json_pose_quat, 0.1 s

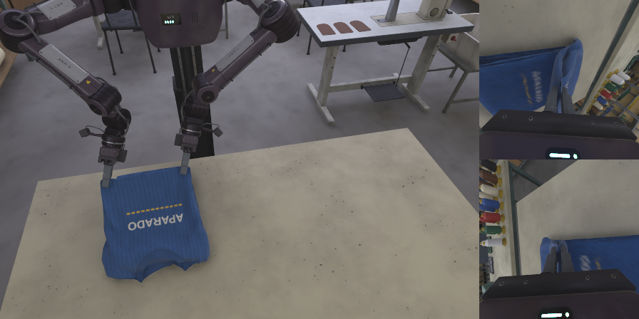R 529 -309 198, 56 -33 -76, -81 -2 -58, 8. L 522 -65 198, 56 -33 -76, 81 2 58, 8. Base. Camera 1247 -9 1000, -67 12 -73, 18 98 -1
{"right": {"position": [0.529, -0.309, 0.198], "rotation": [0.100, -0.634, 0.693, -0.330], "gripper": 0.008}, "left": {"position": [0.522, -0.065, 0.198], "rotation": [0.329, 0.694, 0.633, 0.101], "gripper": 0.008}, "base": [0.000, 0.000, 0.000]}

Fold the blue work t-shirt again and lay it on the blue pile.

{"right": {"position": [0.516, -0.308, 0.189], "rotation": [0.103, -0.632, 0.691, -0.335]}, "left": {"position": [0.511, -0.064, 0.188], "rotation": [0.333, 0.692, 0.632, 0.103]}}
